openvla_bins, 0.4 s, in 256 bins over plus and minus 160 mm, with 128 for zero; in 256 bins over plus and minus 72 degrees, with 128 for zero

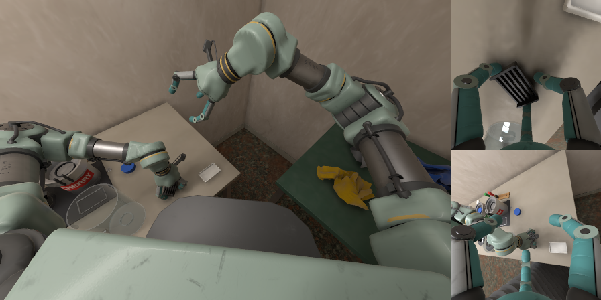R -105 -143 438, -71 21 68, 70 39 61, 87, tips 0 -52 146, 45 26 146, -45 26 146. L -217 154 641, -1 59 81, 100 7 -5, 71, tips 0 24 146, 47 -25 147, -47 -25 147. Base. Camera 1444, 0 -59 -81

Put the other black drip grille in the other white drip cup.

128 128 128 128 128 128 158 128 128 128 128 128 128 128 128 128 128 128 128 128 128 128 95 128 123 129 129 128 128 128 128 128 128 128 128
